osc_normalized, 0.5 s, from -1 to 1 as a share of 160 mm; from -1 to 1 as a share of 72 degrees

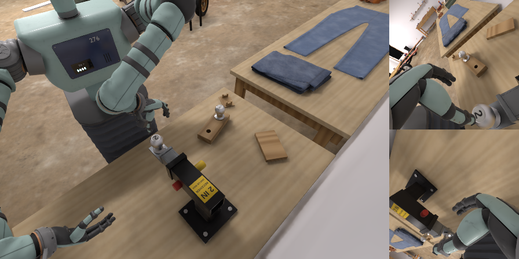R 564 -172 229, -14 99 0, -8 -1 -100, 70, tips 13 -2 104, 18 80 106, 3 81 105. L 386 79 255, 0 0 -100, 35 -94 0, 70, tips 13 2 104, 17 -81 106, 4 -80 105. Base. Camera 844 -60 765, -55 33 -77, 56 83 -4

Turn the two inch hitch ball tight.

[0.001, 0.005, 0.000, 0.000, 0.000, 0.000, -0.74, 0.000, 0.000, 0.000, 0.000, 0.000, 0.000, 0.000, 0.000, 0.000, -0.003, 0.648, 0.333, 0.000, 0.000, 0.000, -0.73, 0.000, 0.000, 0.000, 0.000, 0.000, 0.000, 0.000, 0.000, 0.000, 0.000, 0.000, 0.000]
